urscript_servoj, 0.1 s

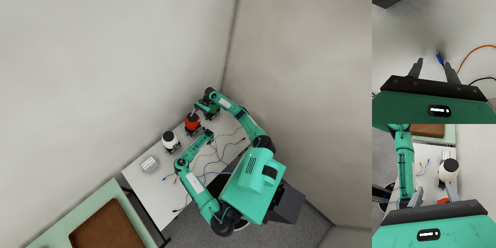R joints 49 41 -16 109 -83 97 -42, 559 -216 1176, 13 73 -67, 98 -1 18, 58. L joints 74 -15 -109 73 78 -71 -131, 449 -228 797, 2 -1 -100, -69 -72 -1, 58. Torso joints 680. Base. Camera 210 264 2202, 32 -34 -88, -81 -59 -7
servoj([0.8482, 0.7099, -0.2772, 1.9089, -1.4541, 1.6911, -0.7270]) # right
rq_move(119) # right
servoj([1.2933, -0.2655, -1.9096, 1.2684, 1.3532, -1.2342, -2.2889]) # left
rq_move(121) # left
set_torso([0.680])
set_base([0.000, 0.000, 0.0000])

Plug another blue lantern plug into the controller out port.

servoj([1.3434, -0.1574, -1.8900, 1.4325, 1.2953, -1.2309, -2.0737]) # left
set_base([0.000, 0.000, 0.0002])
